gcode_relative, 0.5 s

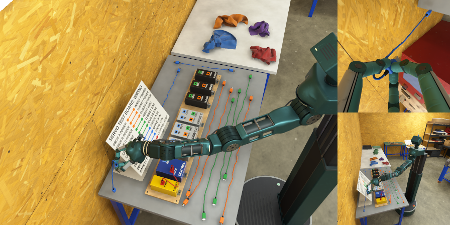R 858 196 381, 73 20 -65, -59 66 -46, 7, tips 0 -15 151, 3 2 145, -15 9 150. Base. Camera 558 840 1556, 7 -62 -78, -100 -5 -5

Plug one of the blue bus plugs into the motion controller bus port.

G91 G1 X0.5 Y-7.6 Z40.2 A-3.8 B-1.8 C0.8 S0.0
M100 (thumb) -1.0 -0.4 -0.2
